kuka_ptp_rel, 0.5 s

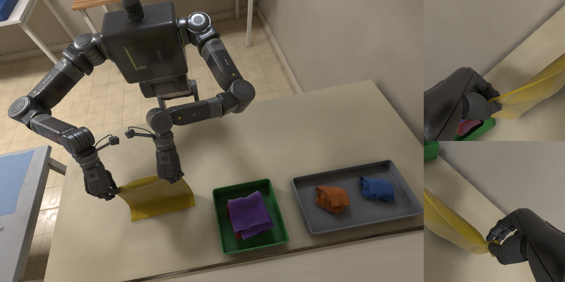R joints 78 47 -75 104 54 -72 51, 541 -183 191, 0 0 -100, 99 13 0, 0, tips 13 44 122, 23 57 126, 4 59 127, -13 50 122, -27 52 109. L joints 74 21 -67 97 41 -91 61, 534 31 211, 0 1 -100, -100 8 0, 0, tips 15 -42 125, 22 -53 126, 2 -49 125, -12 -47 122, -28 -49 109. Torso joints 325. Base. Camera 824 210 910, -50 -2 -87, 14 99 -10

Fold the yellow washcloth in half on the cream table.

R: PTP_REL {A1 -2.70, A2 1.24, A3 -0.85, A4 2.49, A5 0.05, A6 -0.24, A7 1.01}
L: PTP_REL {A1 -3.10, A2 0.82, A3 -0.75, A4 2.71, A5 0.10, A6 -1.02, A7 1.82}
